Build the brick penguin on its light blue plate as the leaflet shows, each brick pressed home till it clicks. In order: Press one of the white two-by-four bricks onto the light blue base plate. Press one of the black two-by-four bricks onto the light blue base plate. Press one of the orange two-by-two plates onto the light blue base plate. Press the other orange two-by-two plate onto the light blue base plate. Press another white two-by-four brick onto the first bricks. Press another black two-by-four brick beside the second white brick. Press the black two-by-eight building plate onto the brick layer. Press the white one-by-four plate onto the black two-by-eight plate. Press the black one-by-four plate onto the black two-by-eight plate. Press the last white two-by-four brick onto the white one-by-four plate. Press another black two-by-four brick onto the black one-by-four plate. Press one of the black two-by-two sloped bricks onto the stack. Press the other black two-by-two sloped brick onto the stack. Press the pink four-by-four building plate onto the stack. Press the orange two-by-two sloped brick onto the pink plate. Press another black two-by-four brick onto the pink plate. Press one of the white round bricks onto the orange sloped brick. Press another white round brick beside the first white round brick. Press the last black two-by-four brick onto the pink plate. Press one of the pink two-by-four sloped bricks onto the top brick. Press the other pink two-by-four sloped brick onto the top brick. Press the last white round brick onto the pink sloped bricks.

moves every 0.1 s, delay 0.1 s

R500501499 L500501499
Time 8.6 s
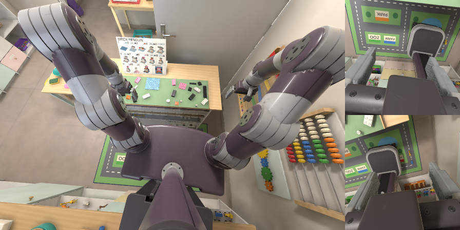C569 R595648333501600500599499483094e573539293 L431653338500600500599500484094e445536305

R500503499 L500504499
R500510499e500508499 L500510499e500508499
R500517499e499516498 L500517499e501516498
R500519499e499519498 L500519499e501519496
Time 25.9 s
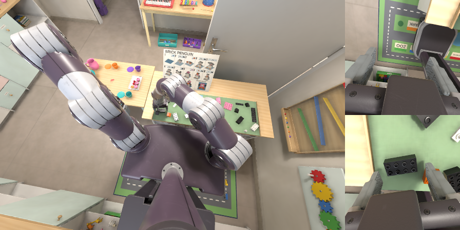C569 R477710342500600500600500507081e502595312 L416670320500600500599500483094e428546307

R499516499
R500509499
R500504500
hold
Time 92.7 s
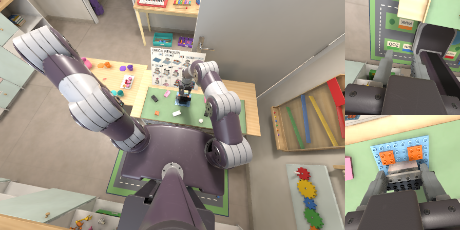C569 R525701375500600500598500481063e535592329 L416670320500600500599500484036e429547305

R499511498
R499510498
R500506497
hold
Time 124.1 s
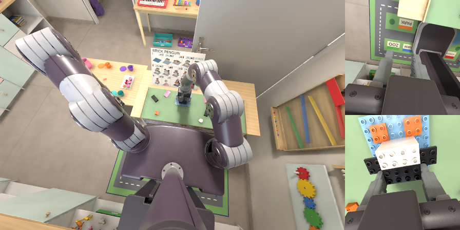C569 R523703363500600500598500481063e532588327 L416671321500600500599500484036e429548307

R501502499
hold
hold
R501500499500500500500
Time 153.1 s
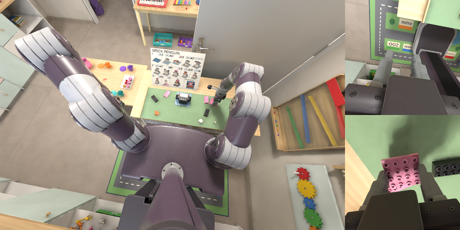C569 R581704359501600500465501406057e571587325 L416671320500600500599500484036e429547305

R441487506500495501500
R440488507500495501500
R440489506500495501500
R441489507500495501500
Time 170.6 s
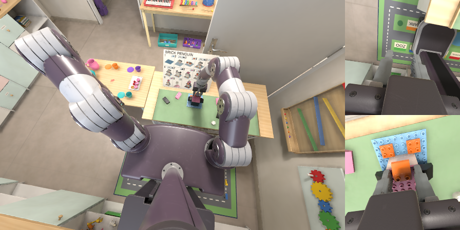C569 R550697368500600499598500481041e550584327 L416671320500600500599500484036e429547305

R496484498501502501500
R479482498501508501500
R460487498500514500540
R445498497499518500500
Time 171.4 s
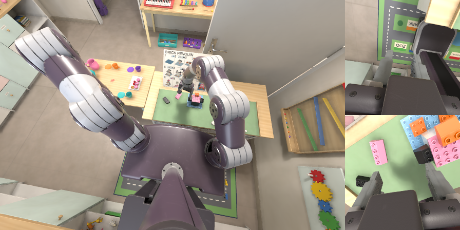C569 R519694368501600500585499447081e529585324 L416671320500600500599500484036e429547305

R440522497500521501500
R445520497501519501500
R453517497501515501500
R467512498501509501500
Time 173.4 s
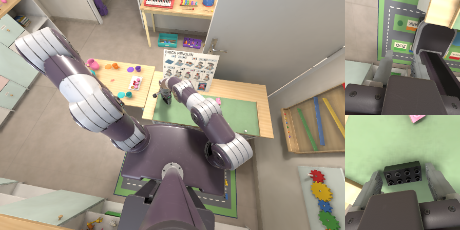C569 R487716367500600500562500422081e513613321 L416671320500600500599500484036e429547305

R501500499500500500460
R501500499500500500460
R501500499500500500460
R500501499500500500490
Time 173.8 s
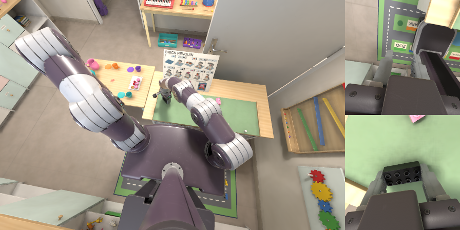C569 R487715367500600500562500422063e513613322 L416671320500600500599500484036e429547305

R501501499500500500490
R501500499501500500490
R501500499
hold
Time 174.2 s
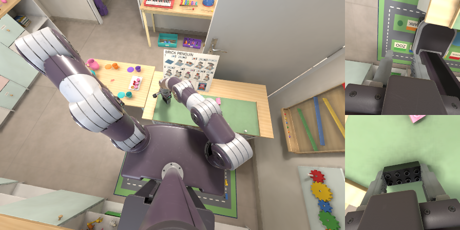C569 R487716367500600500562500422062e513613321 L416671320500600500599500484036e429547305

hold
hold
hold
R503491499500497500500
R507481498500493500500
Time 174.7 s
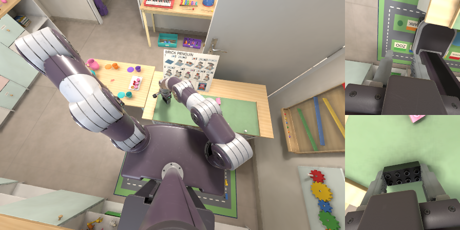C569 R488714367500600501564500423062e513611321 L416671320500600500599500484036e429547305

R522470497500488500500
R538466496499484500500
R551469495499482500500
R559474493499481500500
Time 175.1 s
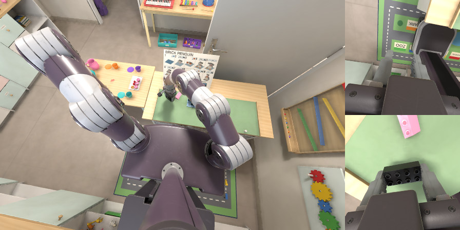C569 R501702366499600501578501438063e520593323 L416671320500600500599500484036e429547305

R562477493499481499500
R562478493499481499500
R563480493500481499500
R562482493500481499500
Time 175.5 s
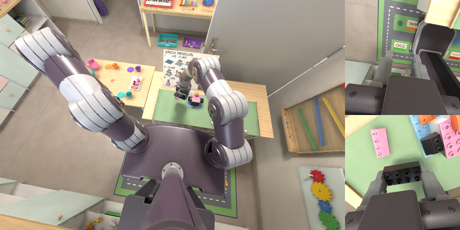C569 R526692363499600501592501462062e536579323 L416671320500600500599500484036e429548305

R557487494500483499500
R550493495499486499500
R537499496499492499500
R524502497500497499500
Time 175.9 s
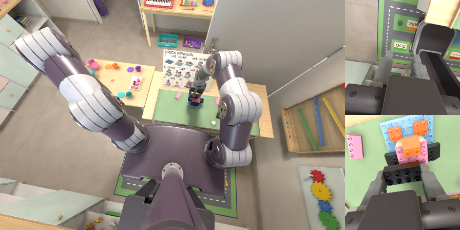C569 R546689362499600500598501480062e548574323 L416671320500600500599500484036e429548305

R512502498
hold
hold
hold
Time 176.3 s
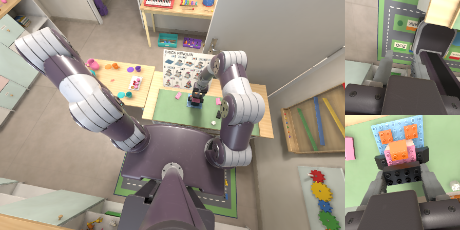C569 R549689361500600500598500481062e550574323 L416671320500600500599500484036e429548305

R500504499
R500508500
R501513500500499500500
R501515500
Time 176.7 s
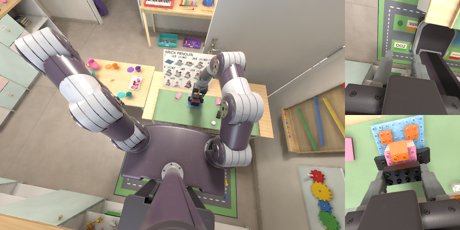C569 R548692362500600500598500481062e549577324 L416671320500600500599500484036e429548305

R502514499
R502511499
R502506500
R501504500
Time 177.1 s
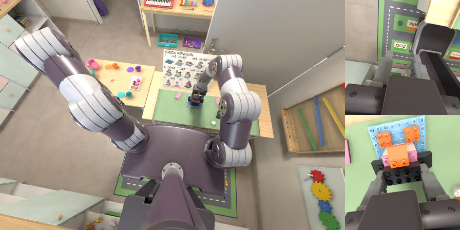C569 R549696362500600500598500482062e550580325 L416671320500600500599500484036e429548306

R500504501
R499504501
R498503501
R499503499
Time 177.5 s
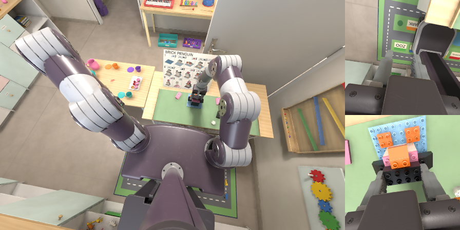C569 R548696362500600500598500482062e549580325 L416671320500600500599500484036e429548306

R500506498
R501510497
R501514496499501500500
R501517496
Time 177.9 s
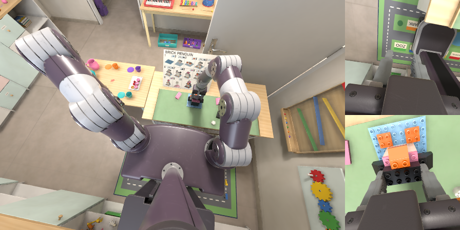C569 R549697363500600501598500481063e550581326 L416671321500600500599500484036e429548306

R501516495498500501500
R501514495
R501509497499500500500
R501503498500500500500
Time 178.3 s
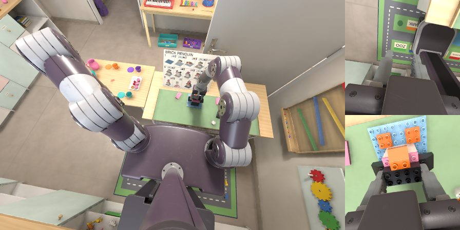C569 R549697363500600500598500481063e550581326 L416671320500600500599500484036e429548306

R501502498
hold
hold
R501500499
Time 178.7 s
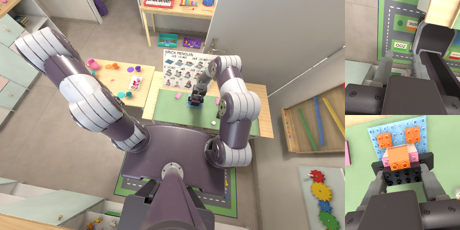C569 R549697362500600500598500481062e550581325 L416671320500600500599500484036e429547305

hold
hold
hold
R500500498500500500511
hold
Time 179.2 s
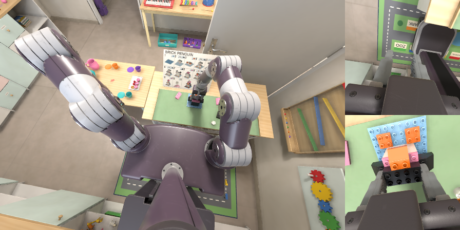C569 R549697362500600500598500481067e549581325 L416671320500600500599500484036e429547305

hold
R501501499
hold
R501495499
R501486499
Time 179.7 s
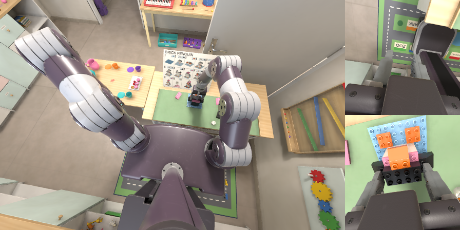C569 R549696362500600500598500481073e549580325 L416671320500600500599500484036e429547305

R506474494
R514468488500501500460
R528477478
R541495468500501500500
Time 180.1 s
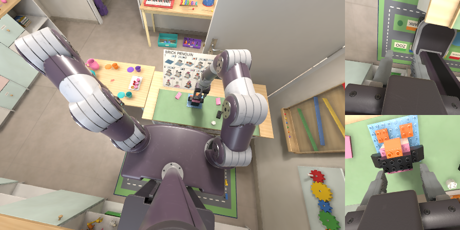C569 R555685357500600501598500481033e554569320 L416671320500600500599500484036e429547305

R548509462499501500500
R549515461499502500500
R547518462
R547520461500502499500
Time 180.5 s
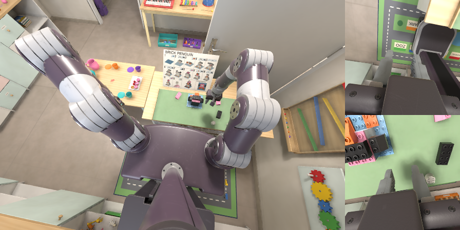C569 R574690342499600500598501479033e567569316 L416671320500600500599500484036e429548305

R546520461
R547520461500502499500
R547521461
R547521462500502499500
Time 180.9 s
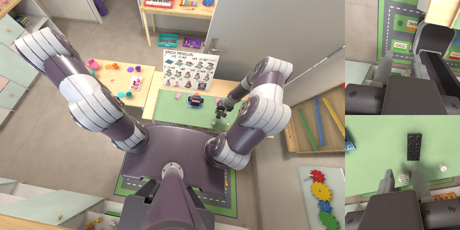C569 R595699325499600501597501477033e584574310 L416671320500600500599500484036e429548305

R542519466
R537517469
R527513477499501499500
R518508485
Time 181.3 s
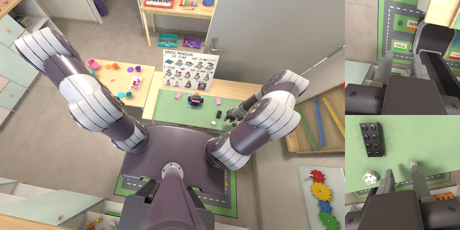C569 R607704314499600500597501475033e596580303 L416671320500600500599500484036e428548306

R510504492
R504502496
R500501498500500500500
hold
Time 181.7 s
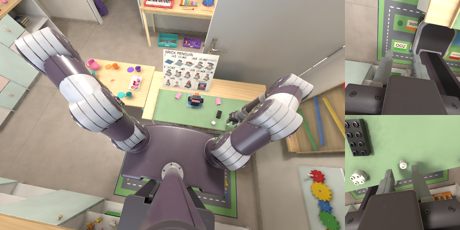C569 R610705312500600500597500475033e599580301 L416671320500600500599500484036e429548306

R500501499
R500502499
R500509499
R501517498
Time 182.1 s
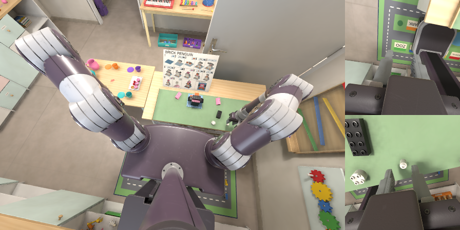C569 R610707312499600500597500475033e599582302 L416671320500600500599500484036e429548306

R501522498
R501522498
R500517498
R500511499
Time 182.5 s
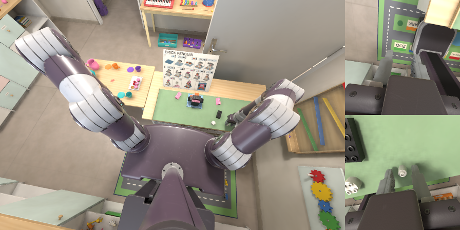C569 R610715312499600500597500475033e600589302 L416671320500600500599500484036e428548305

hold
R500502499
R500501499501500500467
hold
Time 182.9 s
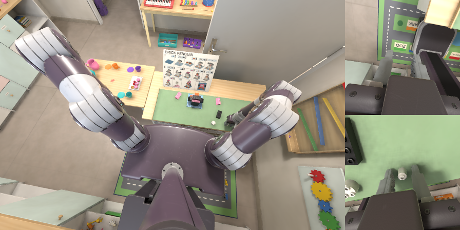C569 R610716312499600500597501475014e601591302 L416671320500600500599500484036e429548306

hold
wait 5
R499500499
hold
hold
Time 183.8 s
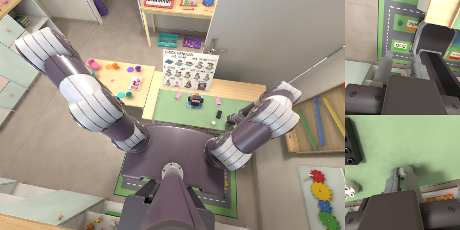C569 R610716312499600500597501475014e600591302 L416671320500600500599500484036e429548306

hold
R497490501
R493479505
R480472517500499500500
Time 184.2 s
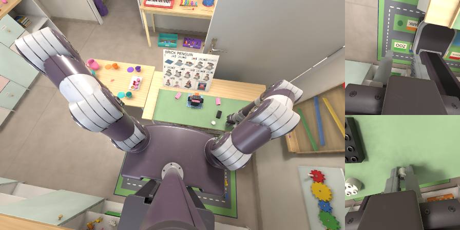C569 R608710313500600501597500475014e599586303 L416671320500600500599500484036e428548306

R466470530499498500500
R456474539
R451479543500499500500
R450483544501499501500
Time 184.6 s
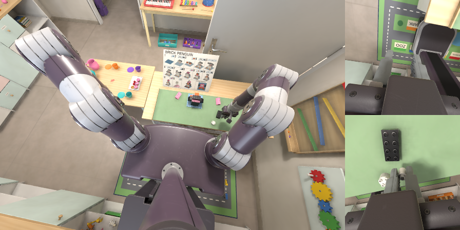C569 R593700327501600500597499477014e583576312 L416671320500600500599500484036e429548305

R449483545501498501500
R449483545
R449483544500498501500
R448485544
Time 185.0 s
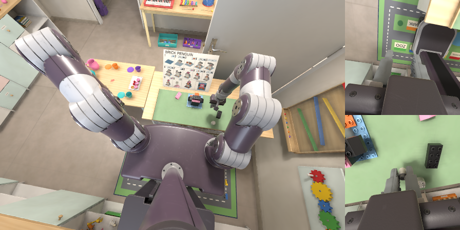C569 R572693346501600500598499479014e565573319 L416671320500600500599500484036e429548305

R448486545
R452489542500499502500
R459493536501498502500
R470497526501499501500
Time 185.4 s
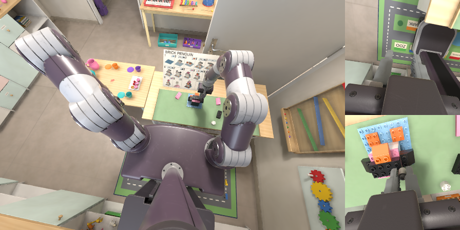C569 R551688365500600500598500481014e552574323 L416671320500600500599500484036e429547305

R480500517
R491501508
hold
R500501500
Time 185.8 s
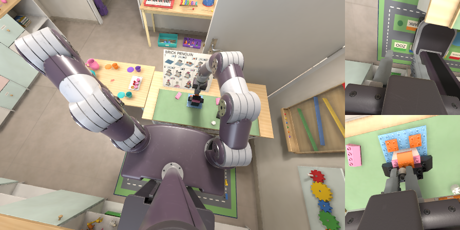C569 R548688368500600500598500481014e549577325 L416671320500600500599500484036e429547305

hold
hold
R501504499
R501507498
R501510498
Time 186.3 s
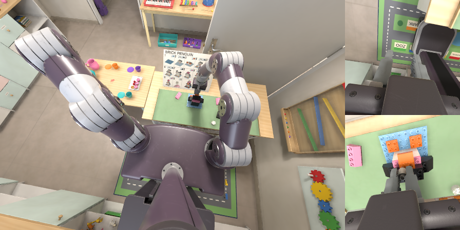C569 R548689368500600500598500481014e549578325 L416671320500600500599500484036e429548305

R501509499
R501506498
hold
R502503498
